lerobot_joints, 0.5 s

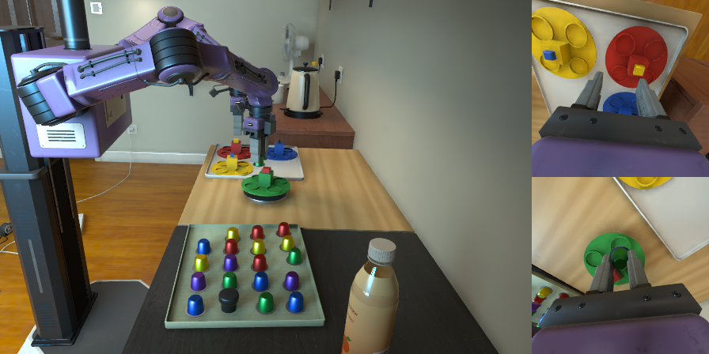R joints 112 13 61 82 91 85 -107, 530 -23 104, 0 0 -100, 62 79 0, 26. L joints 138 47 32 112 -44 -75 58, 472 260 106, 0 -1 -100, 10 100 -1, 56. Torso joints 647. Base. Camera 457 -1099 490, 8 92 -38, 100 -7 3
{"right_j1.pos": 112.0, "right_j2.pos": 12.7, "right_j3.pos": 61.0, "right_j4.pos": 81.9, "right_j5.pos": 91.4, "right_j6.pos": 84.7, "right_j7.pos": -107.1, "right_grip.pos": 28, "left_j1.pos": 138.2, "left_j2.pos": 47.0, "left_j3.pos": 32.0, "left_j4.pos": 111.6, "left_j5.pos": -44.4, "left_j6.pos": -74.8, "left_j7.pos": 57.8, "left_grip.pos": 59, "t1.pos": 647.2, "forward.pos": 0.0, "left.pos": 0.0, "turn_left.pos": 0.0}

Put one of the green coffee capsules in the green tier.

{"right_j1.pos": 111.9, "right_j2.pos": 12.8, "right_j3.pos": 61.0, "right_j4.pos": 82.0, "right_j5.pos": 91.2, "right_j6.pos": 84.3, "right_j7.pos": -106.8, "right_grip.pos": 26, "left_j1.pos": 139.6, "left_j2.pos": 52.7, "left_j3.pos": 27.2, "left_j4.pos": 113.2, "left_j5.pos": -49.4, "left_j6.pos": -73.8, "left_j7.pos": 56.3, "left_grip.pos": 59, "t1.pos": 647.5, "forward.pos": 0.0, "left.pos": 0.0, "turn_left.pos": 0.0}
